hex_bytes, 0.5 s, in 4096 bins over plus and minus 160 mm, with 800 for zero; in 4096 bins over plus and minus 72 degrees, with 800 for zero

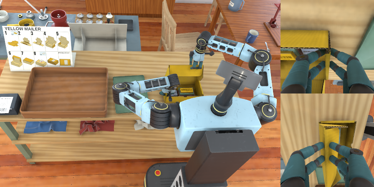R 406 1059 1037, 0 100 2, 6 2 -100, 10, tips 19 -14 127, 19 12 127, -19 12 127, -19 -13 126. L 246 1209 945, -2 93 38, -100 0 -7, 3, tips 19 10 130, 19 -9 130, -19 -9 130, -19 10 130. Base. Camera 1275, 5 79 61, 100 -7 0

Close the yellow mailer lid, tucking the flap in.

7FD8AC8897EF80A803C9E8007B47FF80087981980087C81A80076F81D7F88017ED800800800E308009808C18005DF9718005DF971800A29965800800800
